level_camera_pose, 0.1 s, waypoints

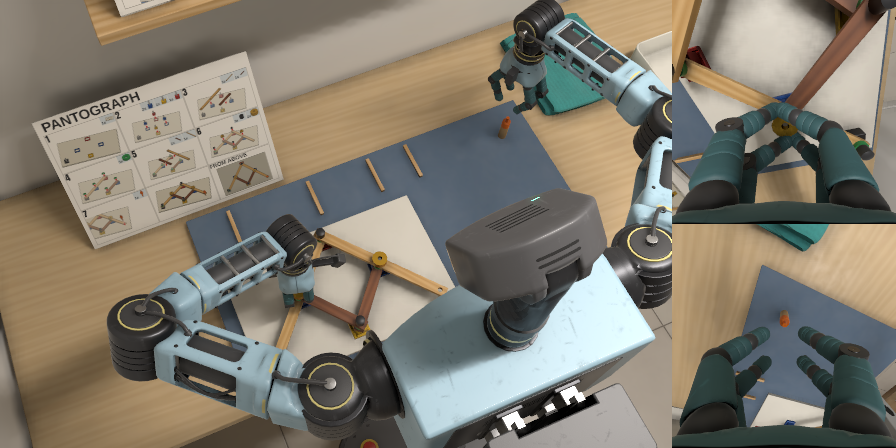R 350 1265 903, 0 100 -1, 73 -1 -69, 28, tips 19 -22 131, 19 23 131, -19 23 131, -19 -23 131. L -86 1342 515, 0 100 0, 14 0 -99, 0, tips 20 -2 127, 19 -9 132, -19 3 126, -19 12 133. Base. Camera 2242, -1 90 44, 100 1 0
R588816476500600499573499431028t500500500i500500500m500500500r500500500 L478836379500600500514500401000t500500500i500500500m500500500r500500500 B500500500

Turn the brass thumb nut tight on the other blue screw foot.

R588816476500600499573499431029 L479835379500600500510500401001t498500500i500515493m500502498r500481492
